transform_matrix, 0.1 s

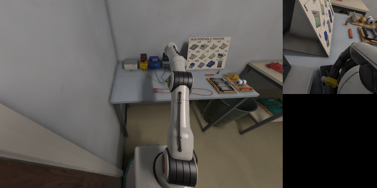R 855 -261 22, 38 -4 -92, -21 -98 -5, 7, tips 24 47 154, 25 87 156, 9 62 106, -14 57 94, -30 55 85. Base. Camera 22 152 562, 68 -4 -73, -5 -100 0
matrix: 0.902 -0.206 0.378 0.855 -0.208 -0.977 -0.036 -0.261 0.377 -0.046 -0.925 0.022; gripper: 0.007; thumb: 0.024 0.047 0.154; index: 0.025 0.087 0.156; middle: 0.009 0.062 0.106; ring: -0.014 0.057 0.094; little: -0.030 0.055 0.085
base: 0.000 0.000 0.000

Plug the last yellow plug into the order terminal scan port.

matrix: 0.902 -0.206 0.378 0.850 -0.208 -0.977 -0.036 -0.260 0.377 -0.046 -0.925 0.022; index: 0.025 0.086 0.156; middle: 0.008 0.062 0.106
